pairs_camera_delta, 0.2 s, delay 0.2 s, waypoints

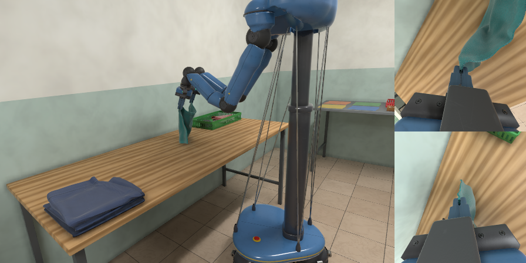R -43 -224 1761, -26 84 48, 96 26 8, 4. L -108 -155 1514, -27 86 43, 95 31 -3, 5. Base. Camera 505, -5 -97 -26

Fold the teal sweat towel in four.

R: position x=+4 y=+0 z=-21 rotation rx=+0.3 ry=+4.8 rz=+3.0 grip=+2 | L: position x=-12 y=+2 z=-25 rotation rx=-0.4 ry=+3.6 rz=+2.2 grip=+2 | base forward=+0 left=+0 turn_left=+0.0
